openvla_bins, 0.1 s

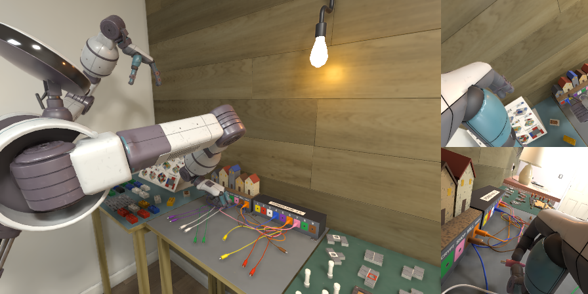R 21 300 1087, 39 90 19, 64 -12 -76, 0, tips 22 41 133, 28 65 135, 8 56 79. L -360 -313 1066, 2 98 22, -69 17 -71, 119, tips 21 14 152, 30 -130 154, 6 -130 154. Base. Camera 570, -2 -98 -22

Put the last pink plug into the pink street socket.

133 127 135 128 127 128 1 128 128 128 128 128 128 128 128 128 128 128 128 128 128 128 255 128 128 128 128 128 128 128 128 128 128 128 128
